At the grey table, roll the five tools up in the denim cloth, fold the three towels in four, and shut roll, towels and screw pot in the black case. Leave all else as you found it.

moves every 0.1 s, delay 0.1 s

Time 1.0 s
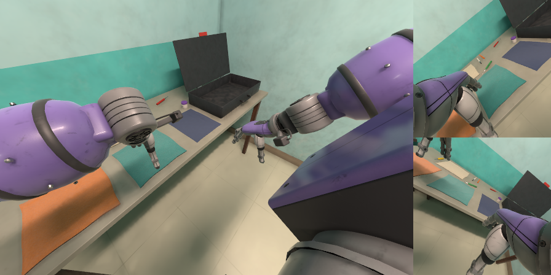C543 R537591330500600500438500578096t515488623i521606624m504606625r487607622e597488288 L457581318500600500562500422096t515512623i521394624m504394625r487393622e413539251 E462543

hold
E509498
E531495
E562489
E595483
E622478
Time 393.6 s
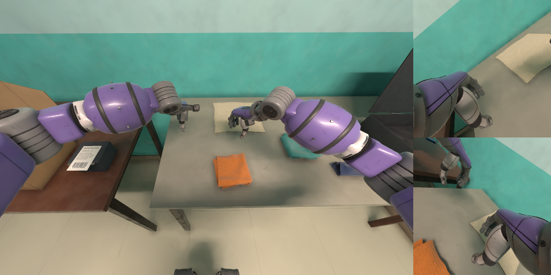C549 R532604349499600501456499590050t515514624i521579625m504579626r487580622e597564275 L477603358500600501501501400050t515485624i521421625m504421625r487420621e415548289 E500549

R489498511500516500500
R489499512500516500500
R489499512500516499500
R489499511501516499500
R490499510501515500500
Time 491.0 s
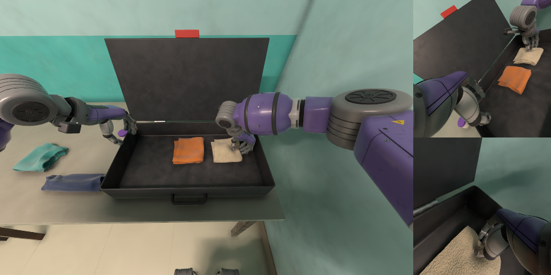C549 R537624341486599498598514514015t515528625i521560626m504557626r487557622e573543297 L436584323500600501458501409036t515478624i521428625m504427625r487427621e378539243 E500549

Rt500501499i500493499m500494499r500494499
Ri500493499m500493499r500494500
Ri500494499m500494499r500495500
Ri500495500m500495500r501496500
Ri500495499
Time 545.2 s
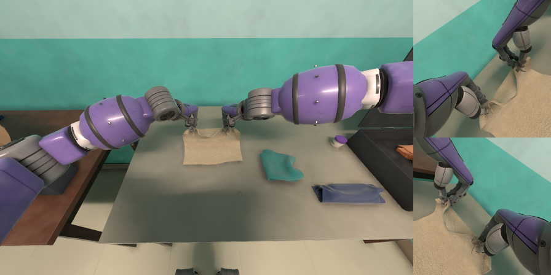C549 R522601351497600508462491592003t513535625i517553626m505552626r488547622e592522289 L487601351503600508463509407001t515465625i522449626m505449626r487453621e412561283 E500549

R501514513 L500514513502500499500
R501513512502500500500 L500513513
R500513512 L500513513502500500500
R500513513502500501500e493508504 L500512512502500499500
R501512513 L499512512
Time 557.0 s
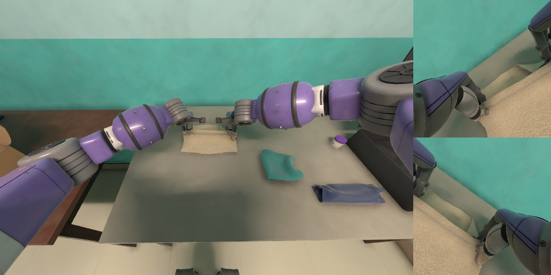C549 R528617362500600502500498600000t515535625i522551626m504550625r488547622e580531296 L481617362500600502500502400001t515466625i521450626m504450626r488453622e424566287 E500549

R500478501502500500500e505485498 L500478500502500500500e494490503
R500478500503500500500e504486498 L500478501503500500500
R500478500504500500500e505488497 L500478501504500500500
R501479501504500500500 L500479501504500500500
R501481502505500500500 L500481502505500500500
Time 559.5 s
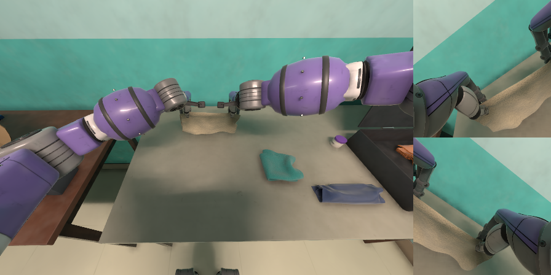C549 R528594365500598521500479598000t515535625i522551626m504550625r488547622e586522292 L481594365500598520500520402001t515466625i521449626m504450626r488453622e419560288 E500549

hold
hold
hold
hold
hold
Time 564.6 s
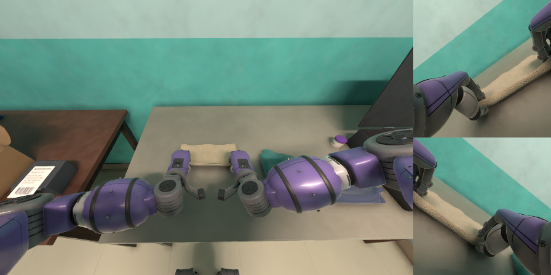C549 R528624322500591542500458591006t515536624i522557626m504558624r487558622e594555283 L481624322500591542500542409007t515464624i521443626m504442625r487441622e408581262 E500549

R499497500i498509500m500507501r501506500 L500497500t500508501i500492500m500493500r500494500
Rt500498500i499502499m500503500 L500498500t500502500i500498500m500497500r500496500
Ri500498499
Rm500499500
hold
R500499500t500496500i500504500m500504500r500504500 L500499500t500502500i500498500m500498500r500498500
R500495501t500490500i500510500m500510500r500510500 L500495500t500508500i500493500m500493500r500492500
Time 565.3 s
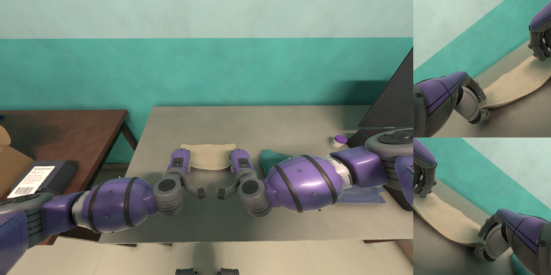C549 R528623322500591542500458591024t515527624i521566625m504566625r488567622e594555283 L481623322500591542500542409024t515473624i521433626m504433626r488433622e407581262 E500549

R500491502t500487500i500513500m500513500r500511500 L500491500t500513500i500487500m500487500r500489500
R500489501r500510500 L500489501t500512500r500489500
R501489501500499500500 L500489502500501500500r500493500
R503488501497494499500 L500490503498506501500t500503500
R506488501494488498500 L500490504495512502500
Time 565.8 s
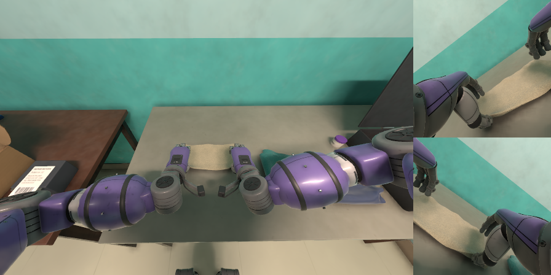C549 R528619322500591542499458591050t515514624i521580625m504580625r488580622e596552283 L481619322500591542500542409050t515486624i521421626m504420626r488421622e407580263 E500549

R511487501493485498500 L501490505493516503500e483475508
R516487501493485498500e531475475 L502491505493517503500e485474508
R521485501493484498500e534478466 L503490506493517502500e487475508
R524486500493484498500e531479463 L504490506493516502500e490477508
R526486501493484498500e527479464 L504491507493516502500e492477509
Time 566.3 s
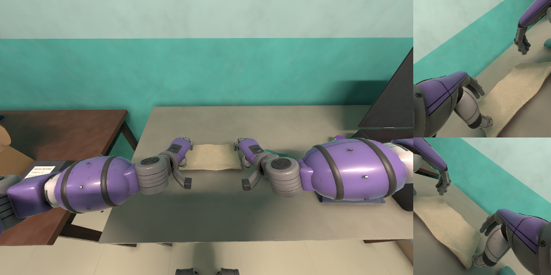C549 R535612322495595530474470592051t515514624i521580625m504580625r488581622e610540272 L482614324506595530472531409052t515487624i521420626m504420626r488419622e400568267 E500549

R527488501493484498500e521481467 L504492508493517502500
R528490501493484498500e516483471 L504493507493517502500
R527491501493484498500e511482478 L504493507493516502500
R525494501494484498500e506480487 L504494506494516502500
R522496501495485498500e501479496 L505495506495516502500
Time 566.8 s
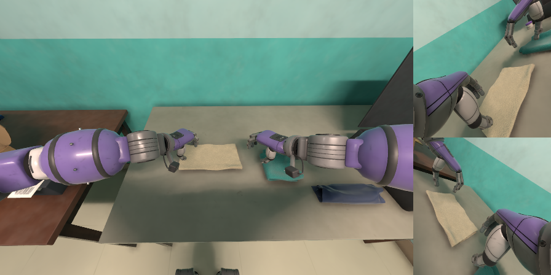C549 R549606322492598515446483583051t515514624i521580625m504580625r488581622e621529256 L485610328509598516444518419052t515487624i521420626m504420626r488419622e397556272 E500549

R519498500497486498500e498478502 L504496504497514502500
R517498501498487498500e499485501 L504497503498512502500
R517499502499488498500 L503498503499512502500
R518500501499487498500 L504498503499514502500
R521499500499484497500 L505496504499516502500
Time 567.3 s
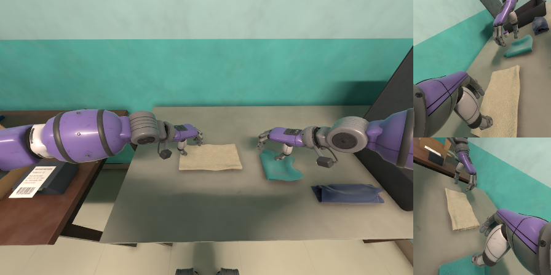C549 R560606323492599508427489567051t515514624i521580625m504580625r488581622e621522254 L487609330508599508424511436052t515487624i521420626m504420626r488419622e399548278 E500549

R523499499498482497500 L506496504499517502500
R524499500498481498500e501513498 L506497504499518502500
R524499500499481498500e500512501 L507497504498518503500
R525499500499482498500e499509503 L507497504498518503500
R525498501499482498500 L507496504499518502500
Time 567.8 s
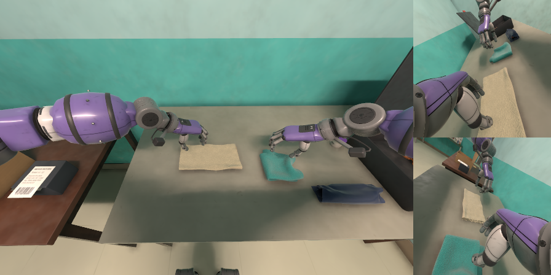C549 R572604322495600504409494540051t515514624i521580625m504580625r488581622e623529251 L490606331505600504407506463052t515487624i521420626m504420626r488419622e404542284 E500549

R525500501499482497500 L507499503499518502500
R525500501499482497500 L507499503499518503500
R525500500498483497500 L508499503499517503500
R517500500498489498500 L506500502499512501500
L502500501
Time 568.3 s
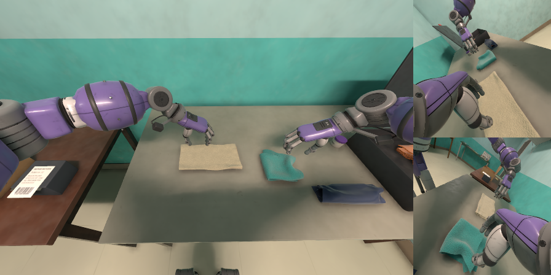C549 R586604322498600501400498507051t515514624i521580625m504580625r488581622e621530256 L494605333501600500400501496052t515487624i521420626m504420626r488419622e413544289 E500549

R501500500500499499500
hold
R499501500t500502500i500499500m500498500r500498500
R484505498500500498500t500506500i500495500m500495500r500495500
R464511495500499496500
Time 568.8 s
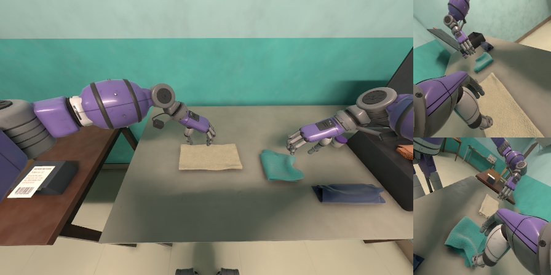C549 R588604322499600500400499503051t515514624i521580625m504580625r488580622e620530257 L494605333502600500400502500052t515487624i521420626m504420626r488419622e414544290 E500549

R456513494500499496500i500495500m500495500r500495500e495497510
R456514495500499496500t500504500i500498500m500499500e493496513
R464513496500499496500t500499500i500500501m500499500r500499500e492497514
R470514495500499496500t500503500i500499500m500499500r500499500
R478513497500499496500t501511498i499493499m500495499
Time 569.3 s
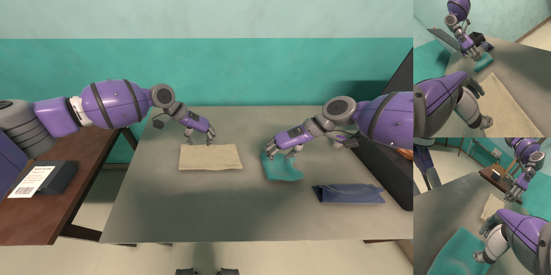C549 R568611320507600500400507501039t515520624i521575625m504574625r488574622e617530263 L494605334502600500400502500052t515487624i521420626m504420626r488419622e414545290 E500549

R487514498500499496500t500500501i500499500m500499500
R495513500
R499513500t499494501
R500512500t500498500i500501500
R500511500
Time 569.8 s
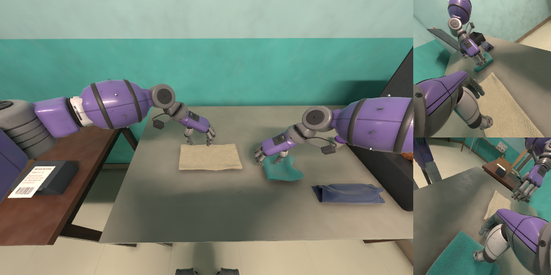C549 R562618319512599500401512500037t515521625i521573625m504573625r488574622e614531268 L494605334502600500400502500052t515487624i521420626m504420626r488419622e414545290 E500549

R500512500
R500512500
R500512500
R500511500
R500508500
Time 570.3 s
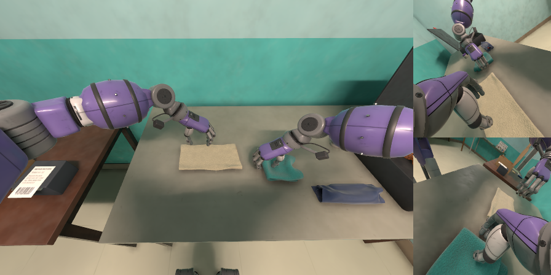C549 R562625319512599500401512500038t515520624i521573625m504573625r488574622e613535270 L494605334502600500400502500052t515487624i521420626m504420626r488419622e414545290 E500549

hold
hold
Rt500505500i500496500m500496500r500495500
Ri500495500m500495500
Ri500495500m500495500r500495500
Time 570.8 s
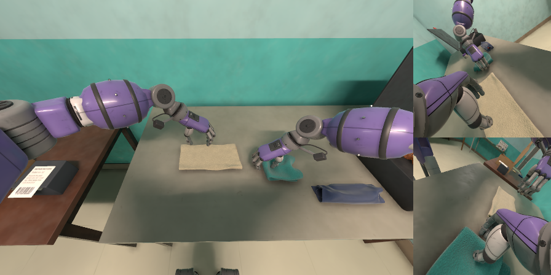C549 R562626319512599500401512500035t515521624i521571625m504571625r488571622e612535270 L494605334502600500400502500052t515487624i521420626m504420626r488419622e414545290 E500549

Rt500501500i500495500m500495500r500495500
R500504499i500495500m500495500r500495500
Ri500495500m500495500r500494500e499499502
Ri500495500m500495500r500494500
Ri500495500m500495500r500494500
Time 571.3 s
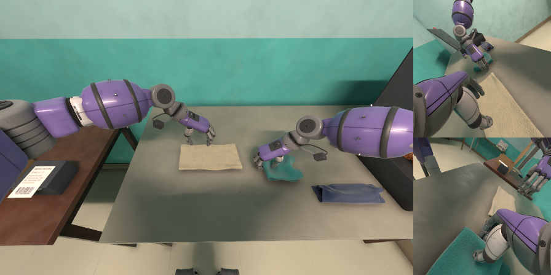C549 R562626319513599500401513500027t515521624i521564625m504563625r488563622e612534271 L494605334502600500400502500052t515487624i521420626m504420626r488419622e414544290 E500549

Ri500495500m500495500r500494500
Ri500495500m500495500r500494500
Ri500494500m500495500r500494500
Ri500494500m500495500r500494500
Ri500494500m500495500r500494499
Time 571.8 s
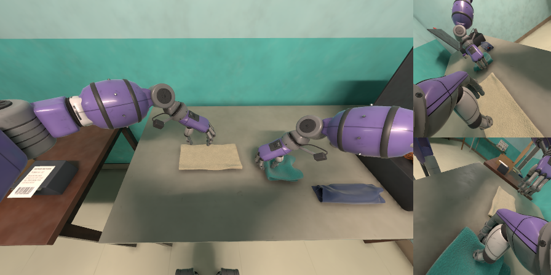C549 R562626319513599500401513500020t515521625i521556626m504555626r488554622e612534271 L494605334502600500400502500052t515487624i521420626m504420626r488419622e414544290 E500549

Ri500493499m500494500r500494499
Ri500493499m500494500
Rt500505500i500497499m500498499
Rt500518497i499491497m500496497
Rt502531492i498486494m500493496
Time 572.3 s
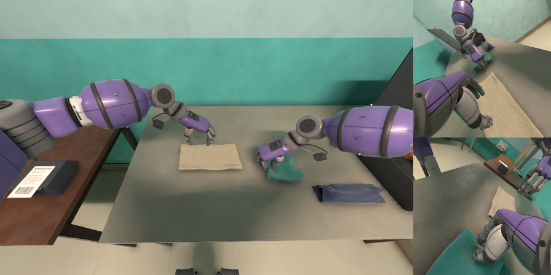C549 R561626319513599500401513500014t515520625i521549625m504550626r488547621e612534271 L494605334502600500400502500052t515487624i521420626m504420626r488419622e414544290 E500549

Rt503539487i497482491m501490495
Ri497483491m501491496
Rt504535487m501491496
Rm500490496
Rt503535487
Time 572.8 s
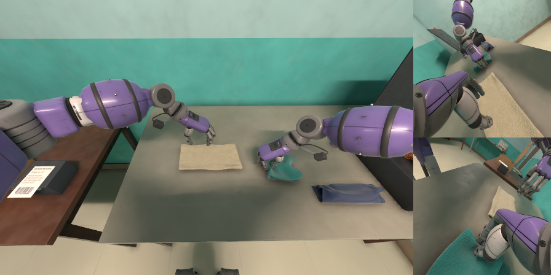C549 R562626319513599500401513500005t515526624i522546624m507547625r488547621e612534271 L494605334502600500400502500052t515487624i521420626m504420626r488419622e414544290 E500549

hold
Rt504536486
hold
R501502500
R501498499
R502494499
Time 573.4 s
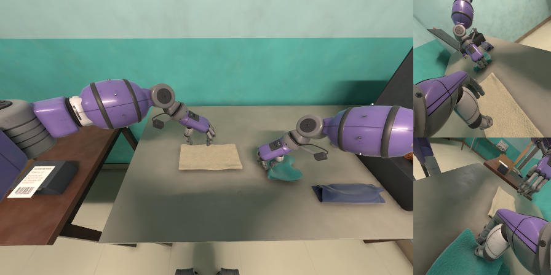C549 R562625319513599500401513500004t515527624i522546624m503546625r488547621e612534271 L494605334502600500400502500052t515487624i521420626m504420626r488419622e414544290 E500549

R503489500500500501500
R503486500500500502500
R503484499
R504483500
R506481500500500501500
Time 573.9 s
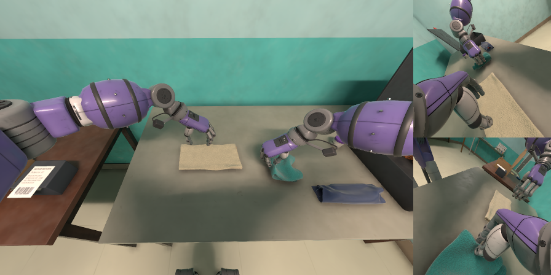C549 R563618319511599500401511500004t515527624i522547624m503546625r488547621e614532267 L494605334502600500400502500052t515487624i521420626m504420626r488419622e414544290 E500549

R508479501500501502500
R511477500e506491490
R513474501500501502500e507491488
R514473501500502502500e507492487
R513473501499502502500
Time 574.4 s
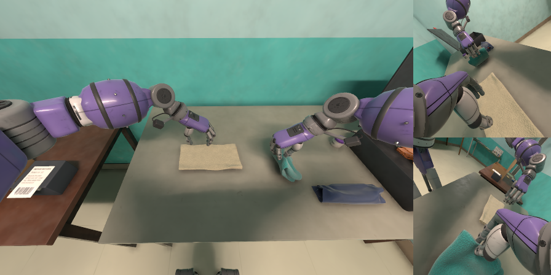C549 R569605319507600501400507502004t515528624i522547625m502546625r488547621e618528261 L494605333502600500400502500052t515487624i521420626m504420626r488419622e414544290 E500549

R510472501499502503500
R507473501500503504500
R506473501500504504500
R504477501500504503500
R502488501500502502500
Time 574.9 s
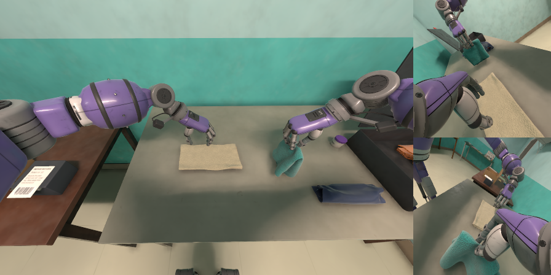C549 R573590319501600500400501508004t515528624i522547625m502546625r488547621e621525255 L494605333502600500400502500052t515487624i521420626m504420626r488419622e414544290 E500549

hold
hold
hold
hold
hold
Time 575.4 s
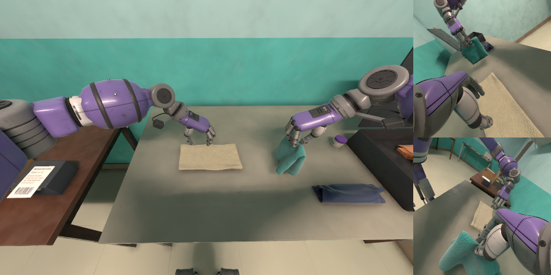C549 R573589320500600500400500509004t515528624i522547625m502546626r488547621e622525254 L494605333502600500400502500052t515487624i521420626m504420626r488419622e414544290 E500549

hold
hold
hold
hold
hold
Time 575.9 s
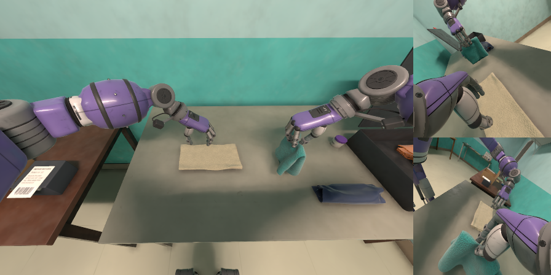C549 R573589320500600500400500508004t515528624i522547625m502546626r488547621e622525254 L494605333502600500400502500052t515487624i521420626m504420626r488419622e414544290 E500549

hold
hold
hold
hold
hold
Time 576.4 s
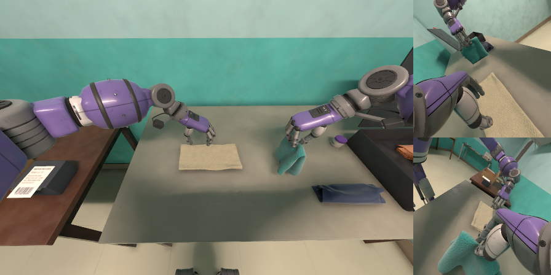C549 R573589320500600500400500508004t515528624i522547625m502546626r488547621e622525254 L494605333502600500400502500052t515487624i521420626m504420626r488419622e414544290 E500549

hold
hold
hold
hold
hold
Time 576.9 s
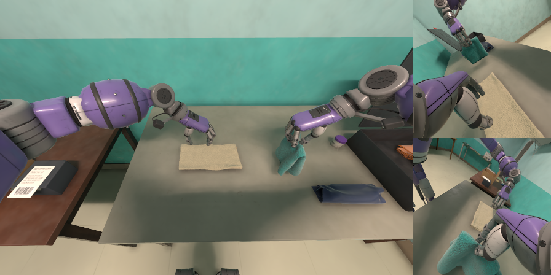C549 R573589320500600500400500508004t515528624i522547625m502546626r488547621e622525254 L494605333502600500400502500052t515487624i521420626m504420626r488419622e414544290 E500549

hold
hold
hold
hold
hold
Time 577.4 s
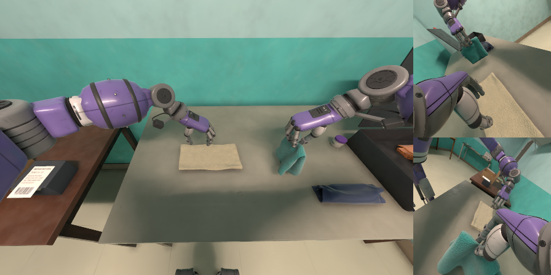C549 R573589320500600500400500508004t515528624i522547625m502546626r488547621e622525254 L494605333502600500400502500052t515487624i521420626m504420626r488419622e414544290 E500549

hold
hold
hold
L502502500
L508513500
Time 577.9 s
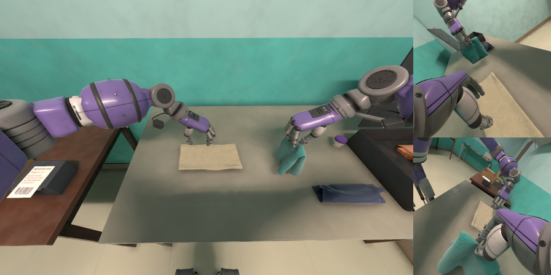C549 R573589320500600500400500508004t515528624i522547625m502546626r488547621e622525254 L494605333502600500400502500052t515487624i521420626m504420626r488419622e414544290 E500549

L515524499e514509505
L518527499
L516525499
L513523499
L510520499
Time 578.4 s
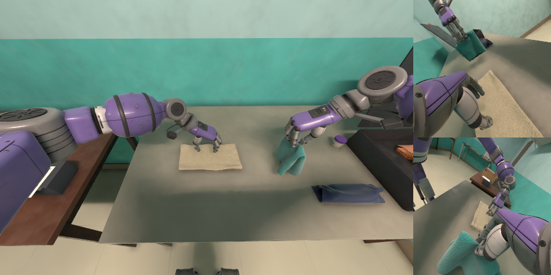C549 R573589320500600500400500508004t515528624i522547625m502546626r488547621e622525254 L502617333501600499400501500052t515487624i521420626m504420626r488419622e421550292 E500549

R500499500 L506515500
L502513500
L501510500
L500509500
L500507500
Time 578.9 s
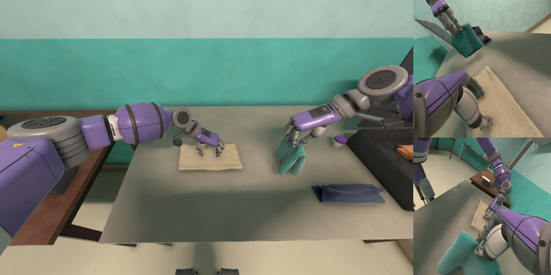C549 R573589320500600500400500508004t515528624i522547625m502546625r488547621e622525254 L505625333502600500400502500052t515487624i521420626m504420626r488419622e425555292 E500549

L500505500
hold
L499503500m500499500
Li500499499
hold
Lt500499500
hold
Lt500496500i500503500m500503500r500503500
Lt500495500i500505501m500505500r500505500
Lr500505500
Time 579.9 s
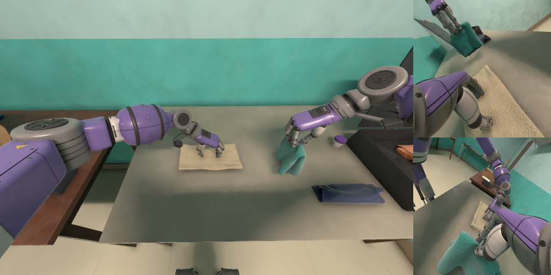C549 R573589320500600500400500508004t515528624i522547625m502546625r488547621e622525254 L505626333502600500400502500052t515487624i521420625m504420625r488420622e425556292 E500549

Lt500495500i500505500m500505500r500505500
Li500505500m500505500r500505500
Lt500496500i500506500m500505500r500505500
Lt500495500i500505500m500505500r500505500
Li500506500m500505500r500505500
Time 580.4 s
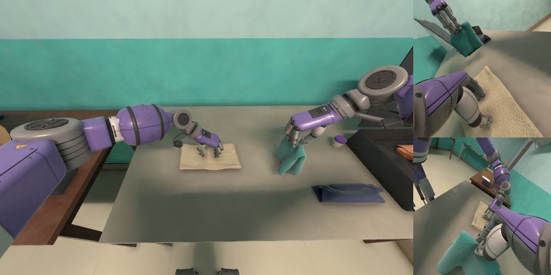C549 R573589320500600500400500508004t515528624i522547625m502546625r488547621e622525254 L505626333502600500400502500040t515483624i521427626m504428625r488428622e425556292 E500549

Lt500495500i500506500m500504500r500505500
Lt500495500i500506500m500504500r500506500
Lt500495500i500506500m500504500r500506500
Lt500494500i500506500m500504501r500506500
Lt500494500i500506500m500504501r500506500
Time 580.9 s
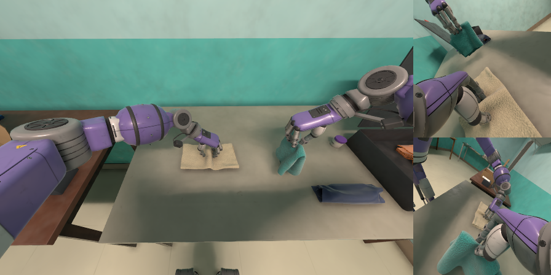C549 R573589320500600500400500508004t515528624i522547625m502546625r488547621e622525254 L505626333502600500400502500029t515478625i521435626m504434625r488437622e425556292 E500549

Lt500494499i500507499m500505500r500506500
L499503500500500501500t500493500i500507500m500506500r500506500
Li500507500m500505500r500506500
Lt500493500i500507500m500505500r500506499
Lt500497499i500509498m500506499r500506499
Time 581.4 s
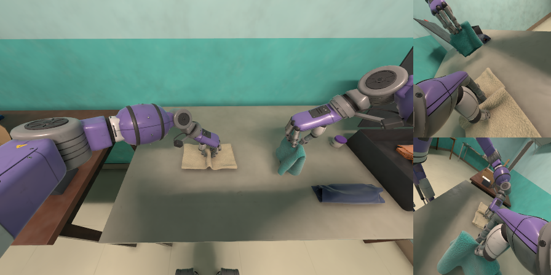C549 R573589320500600500400500508004t515528624i522547625m502546625r488547621e622525254 L505626333501600500400501500017t515474625i521442627m504441626r487445622e425556292 E500549

Li500504499m500506500r500506499
Lm500506500
Lm500506499r500503500
Li500502499m500507499
Lt500487498i499508498m500504498
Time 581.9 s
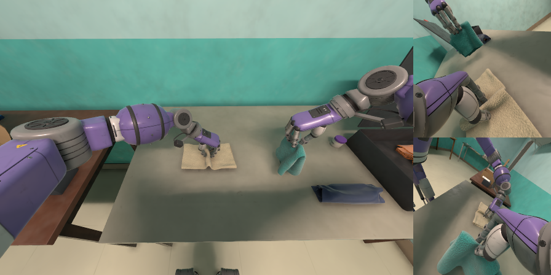C549 R573589320500600500400500508004t515528624i522547625m502546625r488547621e622525254 L505626333501600500400501500015t515476625i521445626m504447627r487452622e425556292 E500549

Lt502476493i499514495m500506496
Lt503465488i498519492m501509494
Lt502467488i498518492m501510495
L499503499
Lt501469488
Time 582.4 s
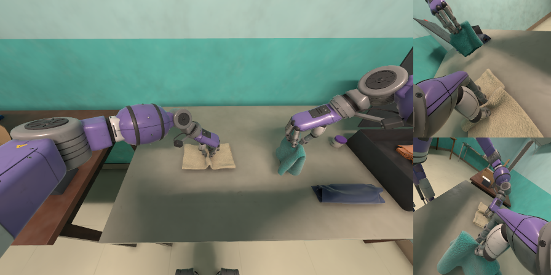C549 R573589320500600500400500508004t515528624i522547625m502546625r488547621e622525254 L505626333501600500400501500005t517470625i523450626m505450625r487452622e425556292 E500549

Lt501468488i496518492m500510496
Lt501468487
Lt501467487i496519491m501511495
Lt501466486
L499499499
L499495499m501510495
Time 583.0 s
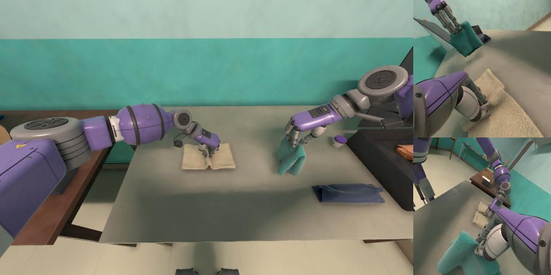C549 R573589320500600500400500508004t515528624i522547625m502546625r488547621e622525254 L505626333501600500400501500004t517470625i522451625m504452625r487453622e425556292 E500549

L500491500e497492502
L500488500e497490502
L500486500e497491501
L500485500e497492501
L500484500e496492501
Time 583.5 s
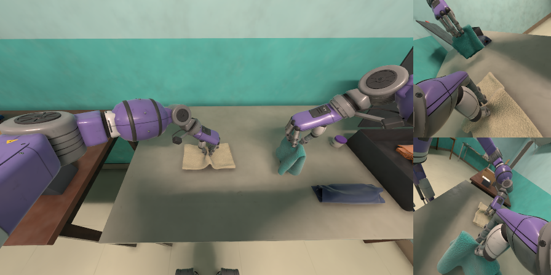C549 R573589320500600500400500508004t515528624i522547625m502546625r488547621e622525254 L504621333501600500400501500004t517470625i522451625m504452626r487453622e424552293 E500549

L500482500e496490501
L499479500e495489501
L499478499e495488501
L499477499e495488501
L499476499e495487500
